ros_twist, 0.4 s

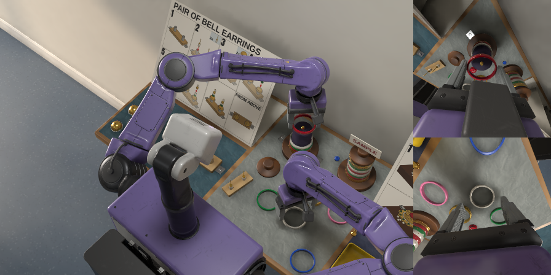R 354 -94 60, 0 0 -100, -89 46 0, 80. L 546 34 145, 0 0 -100, 68 -73 0, 67. Base. Camera -253 -454 1445, 37 42 -83, 68 -73 -7

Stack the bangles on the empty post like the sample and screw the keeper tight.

right_twist: {linear: {x: 0.000, y: -0.001, z: -0.086}, angular: {x: 0.00, y: 0.00, z: 0.00}}
right_gripper: {position: 0.080}
left_twist: {linear: {x: 0.002, y: 0.001, z: -0.051}, angular: {x: 0.00, y: 0.00, z: 0.00}}
left_gripper: {position: 0.062}
cmd_vel: {linear: {x: 0.000, y: 0.000}, angular: {z: 0.000}}
